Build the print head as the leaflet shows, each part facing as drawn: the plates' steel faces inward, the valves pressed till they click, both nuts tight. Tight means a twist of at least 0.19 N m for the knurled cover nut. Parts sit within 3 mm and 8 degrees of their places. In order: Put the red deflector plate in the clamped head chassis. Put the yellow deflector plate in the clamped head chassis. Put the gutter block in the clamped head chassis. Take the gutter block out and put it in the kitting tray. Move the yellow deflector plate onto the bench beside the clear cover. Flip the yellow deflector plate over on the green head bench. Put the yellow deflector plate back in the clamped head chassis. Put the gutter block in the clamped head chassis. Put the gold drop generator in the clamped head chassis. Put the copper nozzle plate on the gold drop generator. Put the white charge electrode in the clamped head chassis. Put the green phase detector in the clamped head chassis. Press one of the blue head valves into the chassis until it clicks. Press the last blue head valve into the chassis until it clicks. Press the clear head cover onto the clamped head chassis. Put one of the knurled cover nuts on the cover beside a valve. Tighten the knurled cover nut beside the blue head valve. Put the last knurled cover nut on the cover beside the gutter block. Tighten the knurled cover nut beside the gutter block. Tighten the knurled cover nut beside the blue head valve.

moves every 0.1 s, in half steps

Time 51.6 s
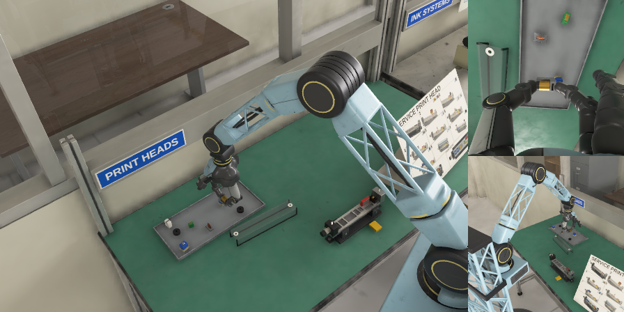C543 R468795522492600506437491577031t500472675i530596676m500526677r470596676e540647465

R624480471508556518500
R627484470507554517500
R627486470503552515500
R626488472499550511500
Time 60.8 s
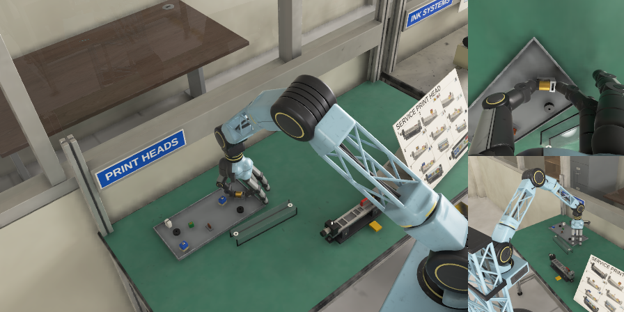C543 R477808538501600503599499484034t500470676i530596676m500528678r470596676e524662464

Rt500499500m500500499
Rt500497500m500502500
Rt500495500i500509495m500505500r500509495
Rt500495500i500517491r500516491
Rt500497500i500517490r500520487
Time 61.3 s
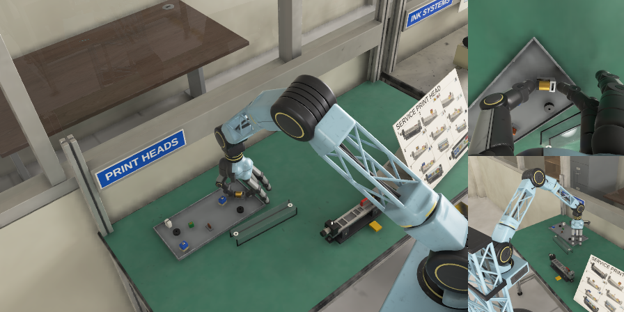C543 R477808538501600503599499484043t500466676i530604672m500532678r470604672e524662464

Ri500516489r500516489
Ri500513490r500513490
Ri500510492r500509493
hold
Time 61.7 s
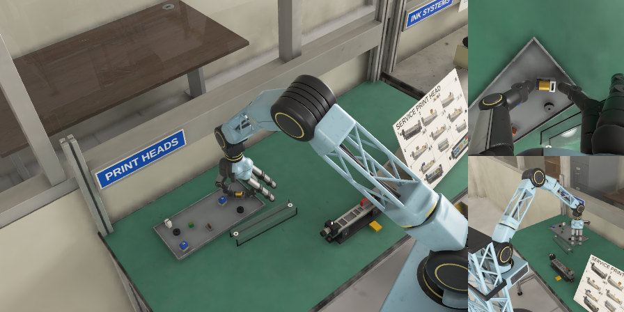C543 R477808538501600503599499484045t500465676i530622659m500533678r470622659e524662464

R503494499
R511470497500506500500i500501499r500501499
R526442494502512501500t500502500i500501499m500499500
R561434487504518505500t500505500m500496500
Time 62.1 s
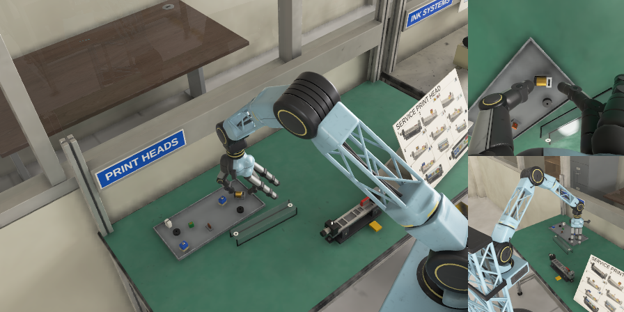C543 R480802537501600503598500480045t500465676i530624657m500533678r470624657e526658462

R596444481507522508500
R617456476510522512500t500501500m500500501
R622466475513522514500t500505499i500498502m500494499r500498502
R622474474512522511500t500501500i500501500m500499500r500499500
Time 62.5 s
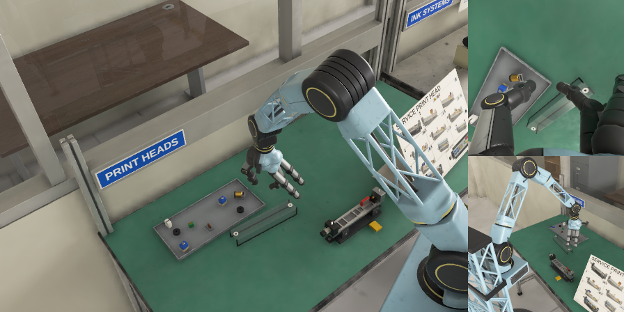C543 R499793534494599510594508467039t500468676i530625657m500531678r470625657e543640454

R622478475510522510500t500503499i500499500m500496499
R622482475506520506500t500499500i500500499m500500501r500501499
R624484475502520501500i500501499r500503497
R622488475498520499500t500499501i500505496r500503497
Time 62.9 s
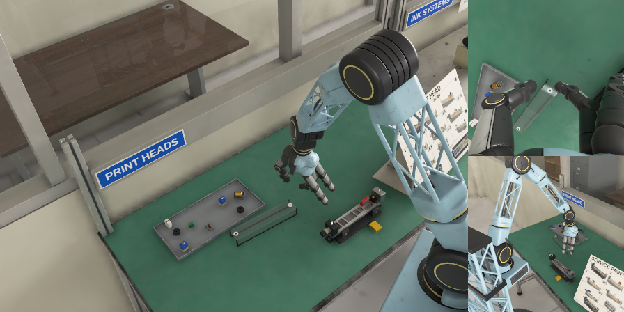C543 R525789528490598518587518454034t500470675i530620661m500527678r470621661e559628449

R622490474495522497500r500505496e558472490
R623492477491522495500i500502498
R622494479487520491500r500505496
R620496478481520490500r500504497
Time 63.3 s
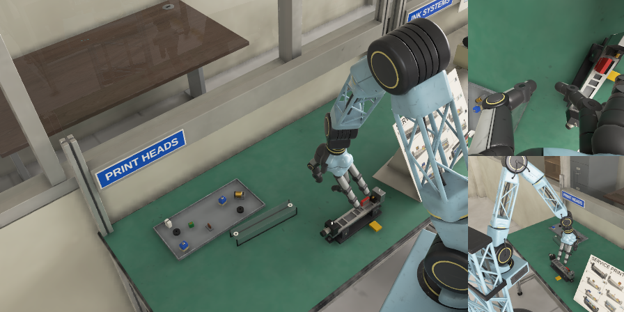C543 R555786523494599514578513438035t500469676i530624657m500528678r470623658e571623448

R620500478479522489500r500501498
R623504482478524490500
R617510481481526492500r500501499
R593520484488524493500r500505496
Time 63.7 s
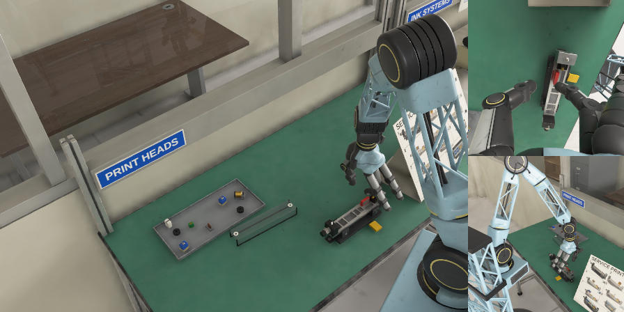C543 R581787518501600500566500425035t500469676i530624657m500528678r470621661e575623451

R562528490493518496500r500505496
R529520497496510498500r500502498
R509508500
Rr500501499
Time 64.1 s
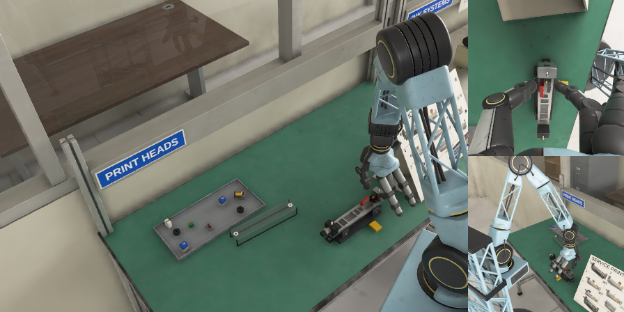C543 R589791516501600497559497419035t500469676i530624657m500528678r470623659e575625456

hold
hold
hold
hold
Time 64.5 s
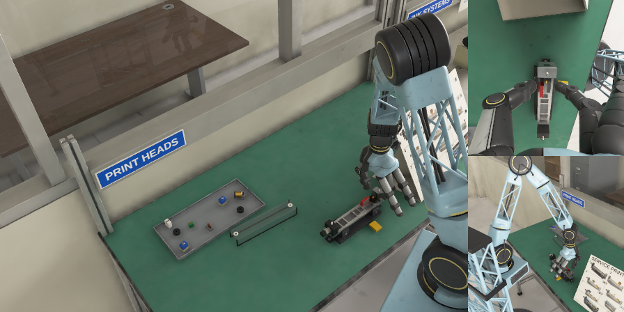C543 R589791516502600497559496420035t500469676i530624657m500528678r470623658e575625456

R503516499
R503530499499502497500
R502534501
R500526500t500503500m500497500r500501499
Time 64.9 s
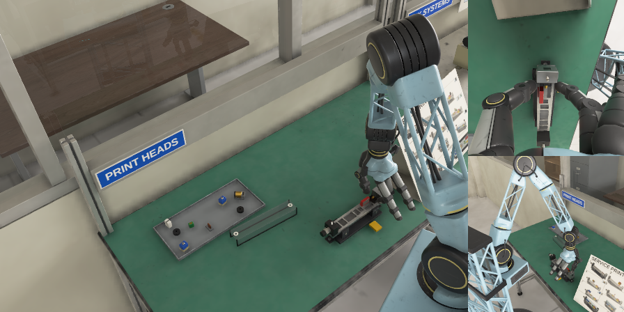C543 R589796516503600496559495419035t500469676i530624657m500528678r470623658e572628461

R501516498t500506500m500494500
R500510500t500509500
Rt500506500m500494500
Rt500506500m500494500r500502498
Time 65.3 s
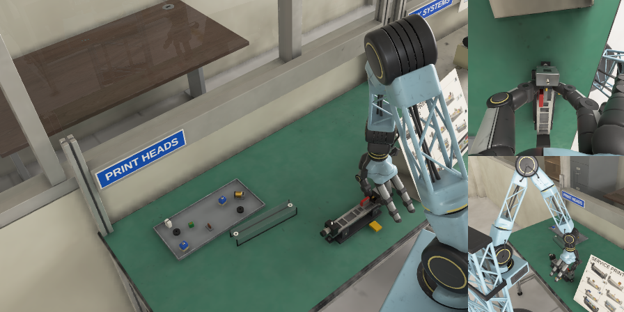C543 R589799516503600497559495419023t500476676i530624657m500522679r470623659e572629463

Rt500503499m500494498
Rt500509496i500495504m500485494r500499501
Rt500514494i500493506m500478490r500495504
Rt500515494i500492506m500477490r500492507
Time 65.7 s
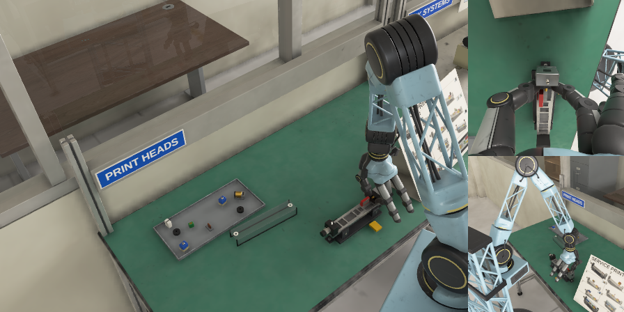C543 R589799516503600497559495419020t500477676i530619661m500521678r470619662e572629463

Rt500516494i500492506m500476490r500491507
Ri500492506r500492506
Ri500492505r500493505
Ri500492505
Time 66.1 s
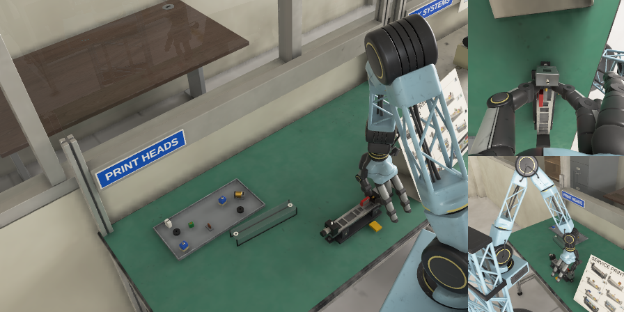C543 R589799516503600497559495419020t500477676i530609669m500520678r470609669e572629463

R501494498i500492505r500497502
R501484498i500492505r500498501
R500470500i500492505r500498501
R500464500i500493503r500498501
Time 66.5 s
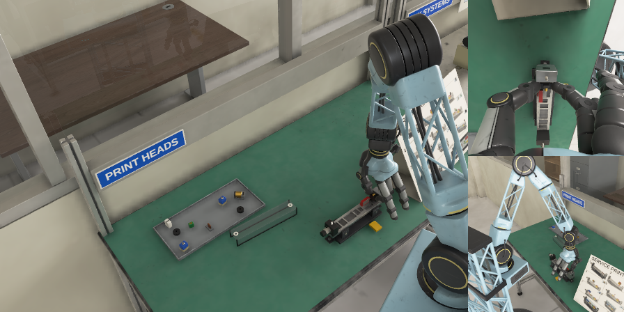C543 R589794516503600497559496419020t500477676i530600674m500520678r470606671e573627460

R500474500r500496502
hold
Ri500498501r500496502
Rr500496502
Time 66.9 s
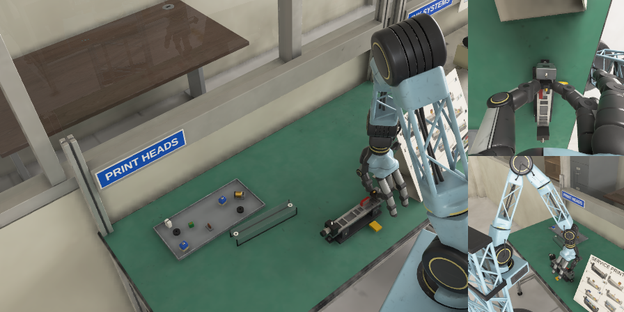C543 R589792516503600497559495419020t500477676i530596676m500520678r470602673e573626457

R496498500500498500500
R472486501502484501500r500496502e509490482
R440474502504468502500
R406474502510458503500
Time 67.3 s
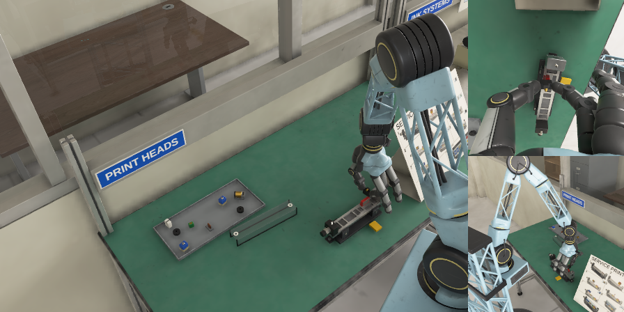C543 R581788516502600499570498429020t500477676i530595676m500520678r470598675e575624453

R378484503515456506500
R368492505520458509500
R368496505522460510500
R368498502521462511500
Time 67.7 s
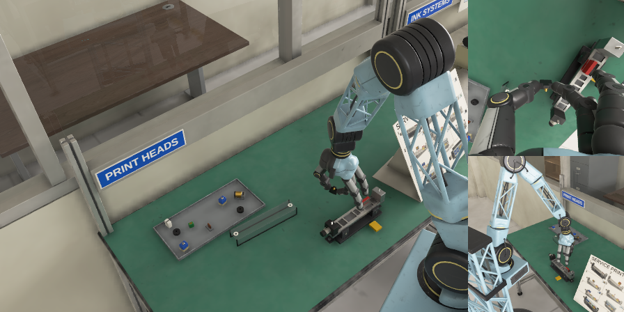C543 R556787517497599512587508451020t500477676i530595676m500520678r470598675e572622446

R368498502518462512500
R368498505515464510500
R366500508511464506500
R365504507505464503500
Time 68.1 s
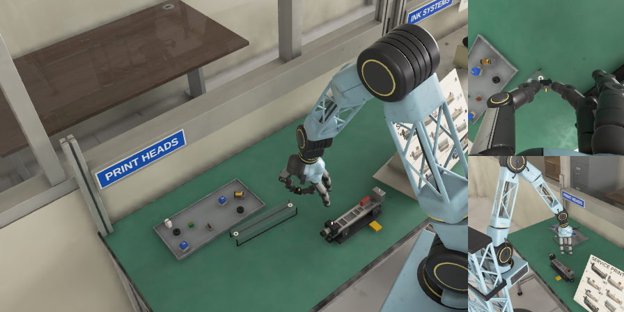C543 R524787519487597520597517481020t500477676i530595676m500520678r470598675e565624445

R365506507504464502500
R367506506501464498500e445532518
R366506508498464495500e438538519
R366508510495464488500e427548522
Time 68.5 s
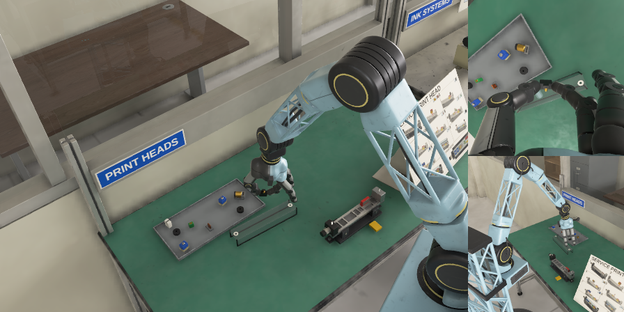C543 R499788520485598516599514504020t500477676i530595676m500520678r470598675e552631448

R366510510491464484500e417560524
R369514507487464482500
R374516507485464481500
R377520509487462482500
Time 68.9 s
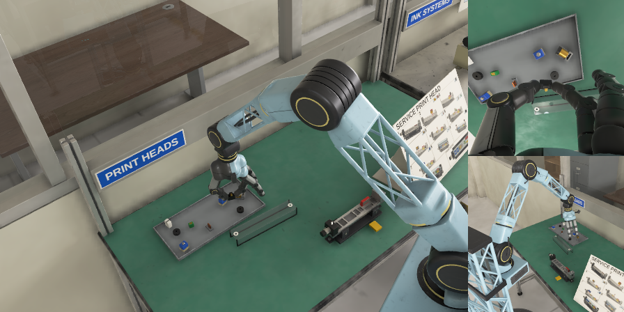C543 R468791521498600504594500533020t500477676i530595676m500520678r470598675e534646453

R377526509490458485500
R400538505493462492500
R434546505496468498500
R467536503499478502500
